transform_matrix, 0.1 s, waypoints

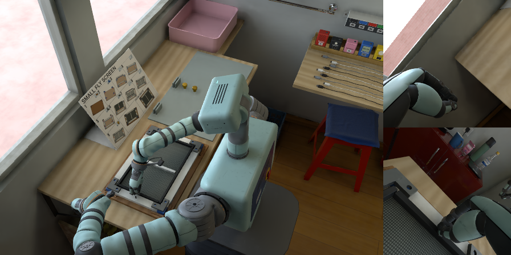R 404 48 53, 0 0 -100, 3 100 0, 0, tips 12 37 104, 17 44 106, 4 43 105. L 518 251 127, 9 0 -100, -100 1 -9, 0, tips 12 -35 104, 18 -42 105, 4 -41 105. Base. Camera -140 699 1384, 28 -60 -75, -91 -42 0
right matrix: -1.000 0.027 -0.002 0.404 0.027 1.000 0.003 0.048 0.002 0.003 -1.000 0.053; gripper: 0.000; thumb: 0.012 0.037 0.104; index: 0.017 0.044 0.106; middle: 0.004 0.043 0.105
left matrix: -0.007 -0.996 0.089 0.518 -1.000 0.007 -0.002 0.251 0.002 -0.089 -0.996 0.127; gripper: 0.000; thumb: 0.012 -0.035 0.104; index: 0.018 -0.042 0.105; middle: 0.004 -0.041 0.105
base: 0.000 0.000 0.000

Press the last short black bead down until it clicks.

right matrix: -1.000 0.028 -0.003 0.404 0.028 1.000 0.009 0.047 0.003 0.009 -1.000 0.042; thumb: 0.015 0.052 0.098; index: 0.017 0.032 0.101; middle: 0.004 0.038 0.103
left matrix: -0.007 -0.996 0.088 0.519 -1.000 0.007 -0.001 0.251 0.001 -0.088 -0.996 0.126; thumb: 0.013 -0.039 0.103; index: 0.018 -0.039 0.104; middle: 0.004 -0.040 0.105
base: 0.000 0.001 0.000
